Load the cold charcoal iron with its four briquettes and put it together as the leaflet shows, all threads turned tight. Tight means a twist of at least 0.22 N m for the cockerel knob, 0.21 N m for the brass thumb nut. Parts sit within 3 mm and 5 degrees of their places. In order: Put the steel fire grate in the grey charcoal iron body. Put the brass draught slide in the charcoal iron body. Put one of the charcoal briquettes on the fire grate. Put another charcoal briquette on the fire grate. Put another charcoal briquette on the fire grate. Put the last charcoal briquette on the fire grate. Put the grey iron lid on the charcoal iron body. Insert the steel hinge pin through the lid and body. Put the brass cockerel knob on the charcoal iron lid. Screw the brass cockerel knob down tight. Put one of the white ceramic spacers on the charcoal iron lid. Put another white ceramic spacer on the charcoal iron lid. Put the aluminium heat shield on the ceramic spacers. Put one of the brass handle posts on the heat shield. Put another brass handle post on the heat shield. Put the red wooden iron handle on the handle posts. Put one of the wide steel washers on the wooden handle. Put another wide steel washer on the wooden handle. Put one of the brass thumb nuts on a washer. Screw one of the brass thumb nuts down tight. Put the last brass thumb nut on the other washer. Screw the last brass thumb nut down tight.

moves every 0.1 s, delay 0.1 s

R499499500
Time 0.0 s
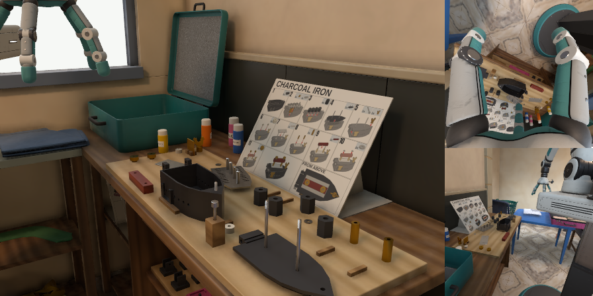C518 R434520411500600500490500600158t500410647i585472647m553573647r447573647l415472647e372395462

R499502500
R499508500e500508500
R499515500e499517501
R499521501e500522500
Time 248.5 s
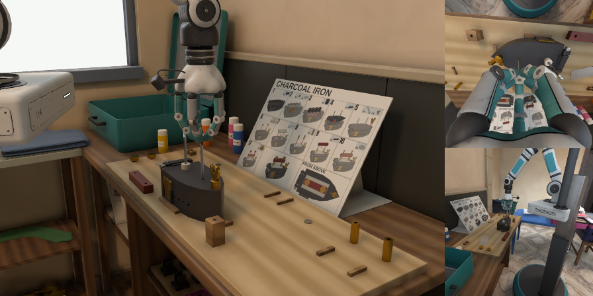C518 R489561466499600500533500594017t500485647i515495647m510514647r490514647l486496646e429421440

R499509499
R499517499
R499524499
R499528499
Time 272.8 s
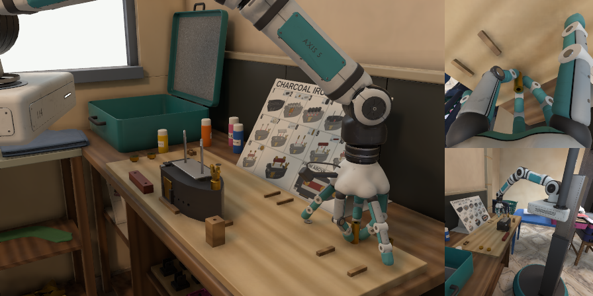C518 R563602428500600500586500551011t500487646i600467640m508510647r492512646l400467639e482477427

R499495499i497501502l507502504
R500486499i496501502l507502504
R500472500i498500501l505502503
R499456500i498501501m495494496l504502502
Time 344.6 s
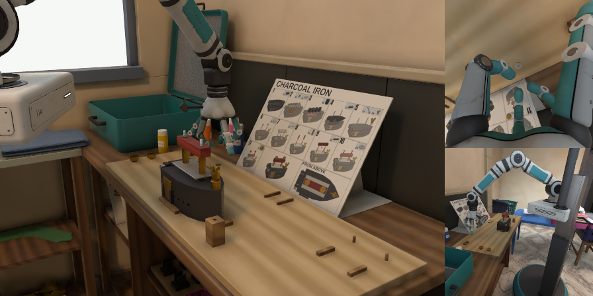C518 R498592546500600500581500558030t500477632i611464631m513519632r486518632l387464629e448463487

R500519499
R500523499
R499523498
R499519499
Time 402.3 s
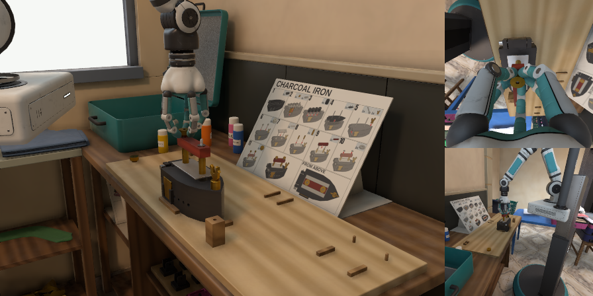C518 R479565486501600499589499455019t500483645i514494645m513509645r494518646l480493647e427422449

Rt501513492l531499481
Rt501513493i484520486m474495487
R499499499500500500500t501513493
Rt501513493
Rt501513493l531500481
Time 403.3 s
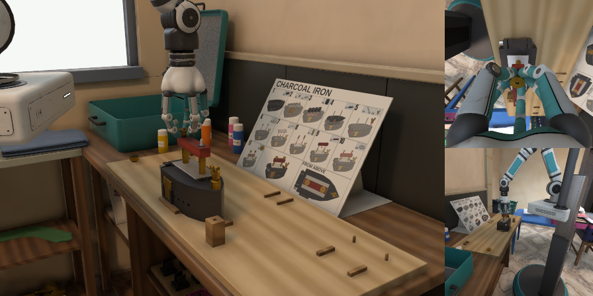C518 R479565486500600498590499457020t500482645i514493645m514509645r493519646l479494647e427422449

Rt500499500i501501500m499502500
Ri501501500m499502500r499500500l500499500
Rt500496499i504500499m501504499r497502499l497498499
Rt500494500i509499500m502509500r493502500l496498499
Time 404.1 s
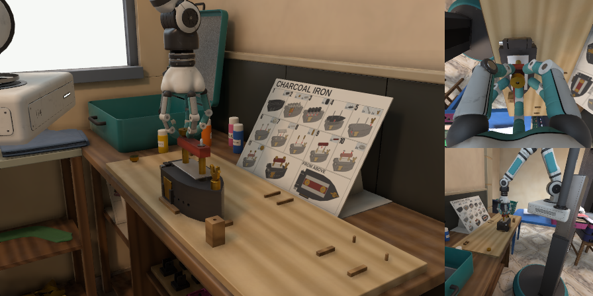C518 R479565486500600498589499455036t500475646i524492646m516521646r485521646l475491646e427422449

hold
Rm499500500
hold
R499496498500501500500t500497500i503499500m501502500r498502500l497499500
R498488497501503500500
R495480501501500500500t500497500
R488473514500492500500
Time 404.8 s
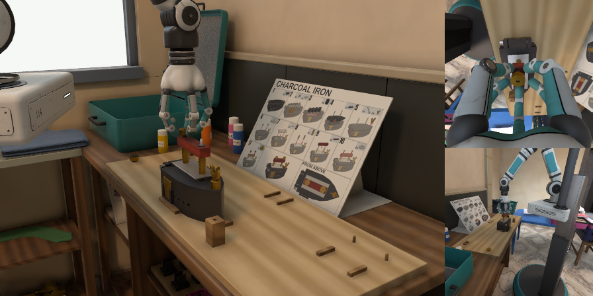C518 R478561486500600499588499453040t500472646i527491646m517523646r484523646l473491646e424421446

R481476528500484500500
R473493540500476500500
R469510547500469501500
R469520548500464501500
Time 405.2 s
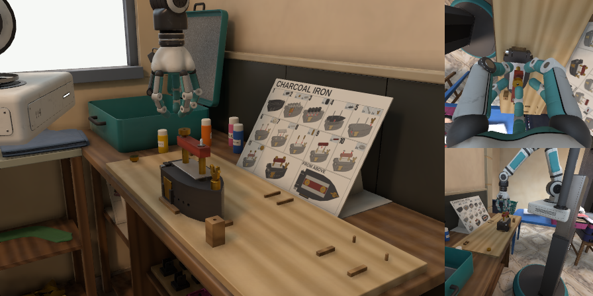C518 R469555500501600499598499481042t500471646i527491646m517523647r483523646l472491646e419420451

R469524547501461501500
R469524547501460501500
R469524546501459501500
R469524546501459501500
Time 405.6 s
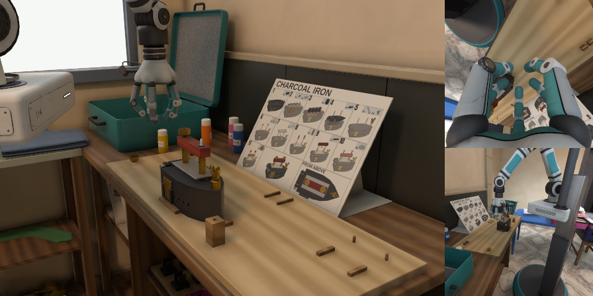C518 R457564519500600499595500532042t500471646i527491646m517523647r483523646l472491646e420425463

R469524547502460501500
R469524547502462500500
R469525546501465500500
R471526543501471501500
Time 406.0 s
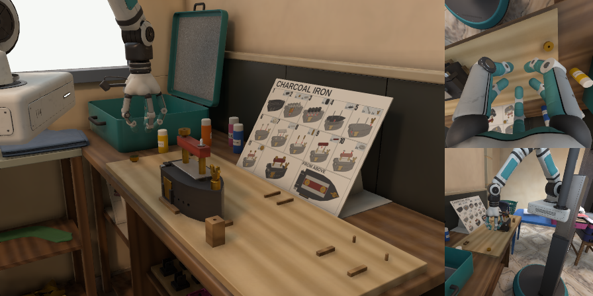C518 R443575540500600499560500580042t500471646i527491646m517523647r483523646l472491646e418434479

R476525536501478501500
R485520523501486500500
R493514510501492500500
R498506502
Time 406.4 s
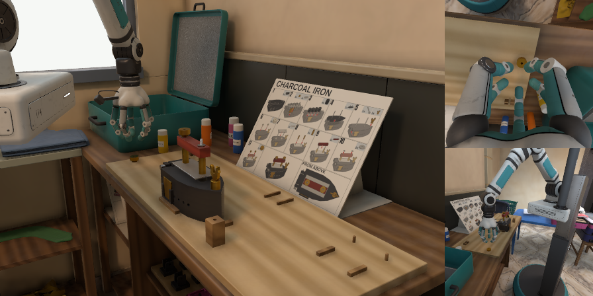C518 R433587556500600499527501596042t500471646i527491646m517523647r483523646l472491646e415447493

hold
R500499499
hold
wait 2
R501499499
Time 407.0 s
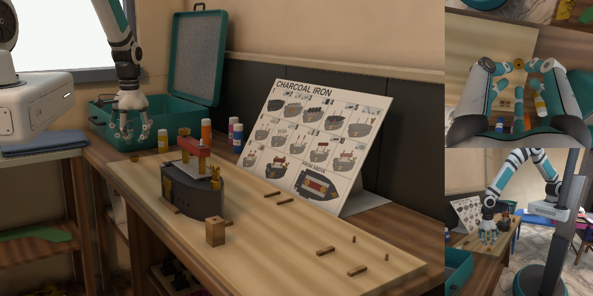C518 R433588557500600500526500597042t500471646i527491646m517523647r483523646l472491646e415447493

hold
hold
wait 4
R499509499
R498519498
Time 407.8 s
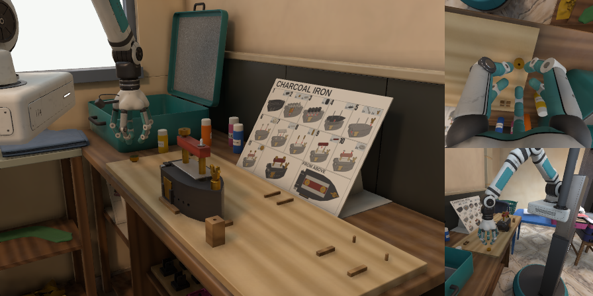C518 R433588557500600500526500597042t500471646i527491646m517523647r483523646l472491646e416448494

R498527498
R499529499
R499523499
R499515499
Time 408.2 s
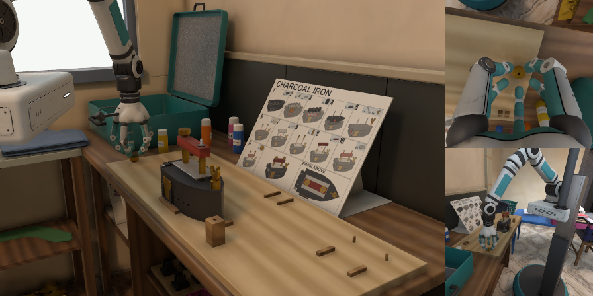C518 R432599556500600500526500597042t500471646i527491646m517523647r483523646l472491646e416454498

hold
R500501499
hold
hold
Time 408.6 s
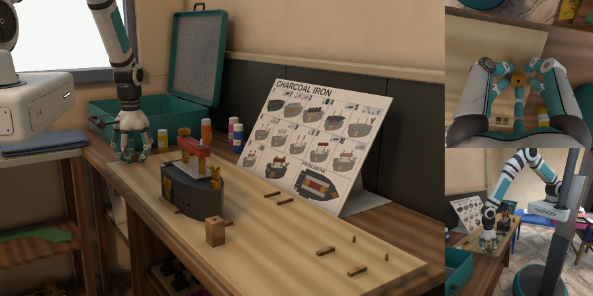C518 R432603556500600500526500597042t500471646i527491646m517523647r483523646l472491646e417457500

Rt500501500i499500500m499499500l501500500
Rt500505500i496501500m497496500r502497500l505501500
hold
Rt500505500i496502500m497496500r502497500l505502500
Rt500505500i496502500m497496500r502497500l505502500
Rt500504500i496502500m497496500r502497500l505502500
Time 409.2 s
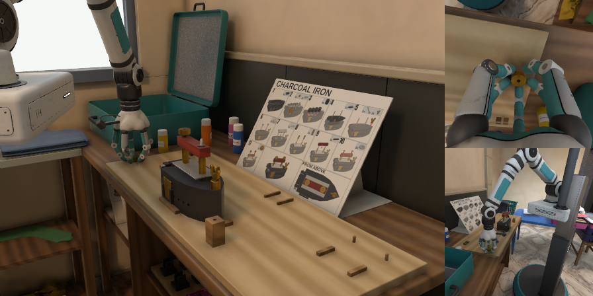C518 R432603556500600500526500597032t500477646i523492646m514519647r485521646l477492647e417457500

Rt500505500i496501500m497496500r502497500l505502500
Rt500503500i496501500m497496500r502497500l505502500
Rt500499499i496501500m500500499r502497500l501500499
Rt500499499i496501500r502496500l500500499
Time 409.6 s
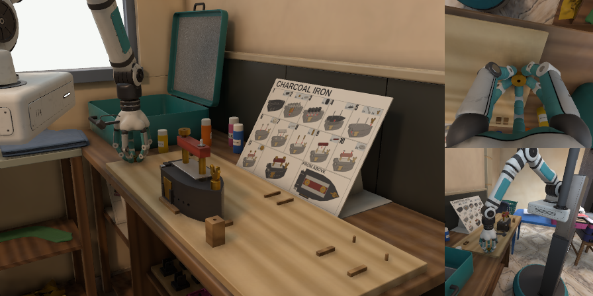C518 R432603556500600500526500597025t500480647i519494647m512517648r488517646l481494648e417457500

Ri500500499r503496500
Rt500504499i496501498m496494498r502497498l506502498
Rt500508497i492503495m493490495r505494495l511504495
Rt500510496i487504493m491488493r507491493l514505493
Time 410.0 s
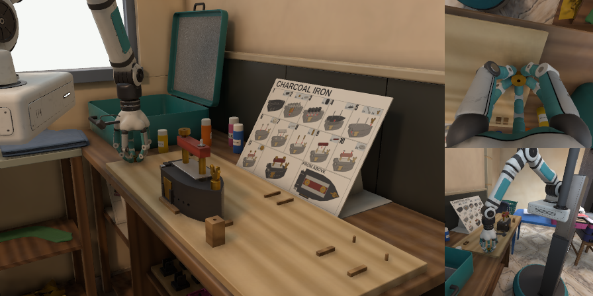C518 R432603556500600500526500597023t500480646i518494646m511516647r489516646l482494647e417457500

Rr506491494
Ri488504494
hold
hold
R500491498500499500500
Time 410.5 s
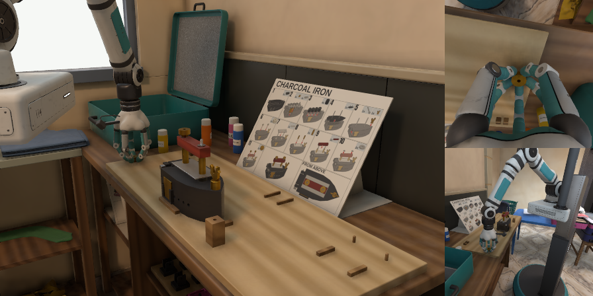C518 R432603556500600500526500597022t500481646i518494646m511516646r489516646l482494646e417457500

R502482495500497500500
R509473484501492500500
R517467471500487500500
R523465462500482500500
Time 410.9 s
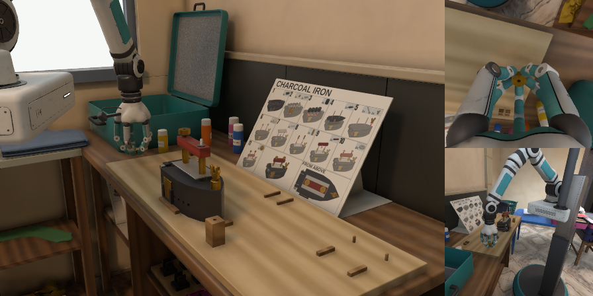C518 R436593550500600501514499599022t500481646i518494646m511516646r489516646l482494646e418447492

R525467457500478500500
R526468455499475500500i489505494m493488493r504491495
R527469455499472500500
R527469455499470500500
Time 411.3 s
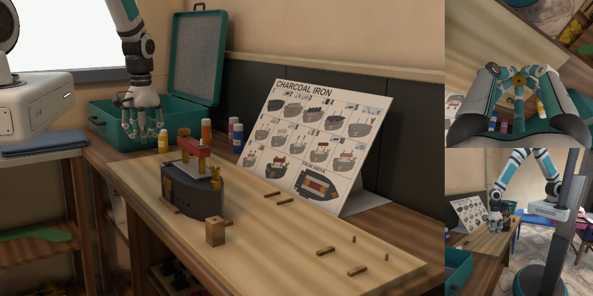C518 R448578531499600501477499597022t500481646i518494646m511516646r489515646l482494646e422433476

R527469454499469499500
R527469454500468499500
R527469455500468500500
R527469455499468500500
